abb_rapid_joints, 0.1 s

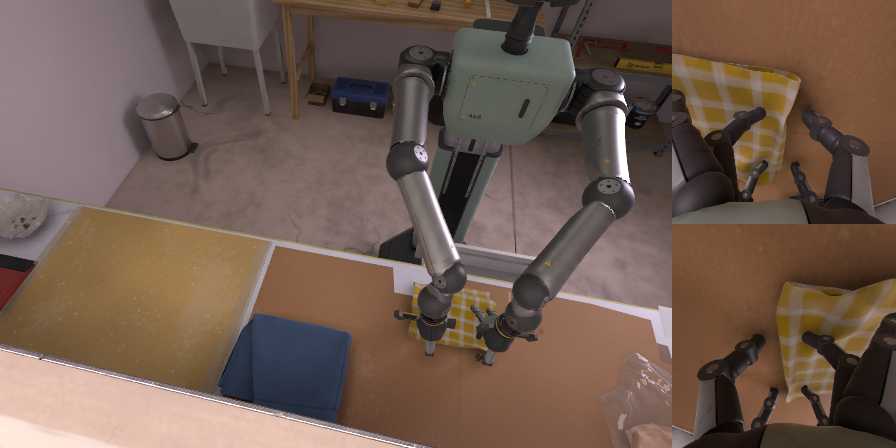R joints 89 2 -125 44 -59 31 -42, 661 -69 875, -6 14 -99, -100 -4 6, 42, tips 0 -31 145, 23 102 129, 0 29 146, -23 102 129. L joints 86 4 -113 45 -66 21 -42, 654 65 876, -5 -14 -99, 100 5 -5, 42, tips 0 31 145, 23 -102 129, 0 -29 147, -23 -102 129. Torso joints 791. Base. Camera 1161 -226 1979, -59 -13 -79, -22 97 1
T_ROB_R: MoveAbsJ [89.1,1.5,-125.0,44.0,-59.2,31.3,-41.7], vmax, fine, tool0;
T_ROB_R: g_MoveTo 42.4;
T_ROB_R: Set_thumb [0.0,-31.3,144.7];
T_ROB_R: Set_index [23.0,102.5,129.3];
T_ROB_R: Set_middle [0.0,28.8,146.3];
T_ROB_R: Set_ring [-23.0,102.4,129.4];
T_ROB_L: MoveAbsJ [86.3,4.4,-113.4,45.4,-66.1,21.0,-41.9], vmax, fine, tool0;
T_ROB_L: g_MoveTo 41.9;
T_ROB_L: Set_thumb [0.0,30.6,144.9];
T_ROB_L: Set_index [23.0,-102.4,129.0];
T_ROB_L: Set_middle [0.0,-29.0,146.6];
T_ROB_L: Set_ring [-23.0,-102.2,129.3];
Set_torso [790.9];
Set_base [0.0,0.0,0.0];

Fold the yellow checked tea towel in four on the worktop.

T_ROB_R: MoveAbsJ [89.5,3.3,-123.3,47.8,-58.4,27.6,-40.4], vmax, fine, tool0;
T_ROB_R: g_MoveTo 42.3;
T_ROB_R: Set_thumb [0.0,-31.4,144.6];
T_ROB_R: Set_index [23.0,102.4,129.4];
T_ROB_R: Set_middle [0.0,28.9,146.3];
T_ROB_R: Set_ring [-23.0,102.6,129.5];
T_ROB_L: MoveAbsJ [86.4,6.6,-111.9,50.1,-64.9,16.9,-39.6], vmax, fine, tool0;
T_ROB_L: g_MoveTo 42.1;
T_ROB_L: Set_thumb [0.0,30.8,144.8];
T_ROB_L: Set_index [23.0,-102.5,128.9];
T_ROB_L: Set_middle [0.0,-29.6,146.7];
T_ROB_L: Set_ring [-23.0,-102.1,129.2];
Set_base [0.1,0.0,0.0];
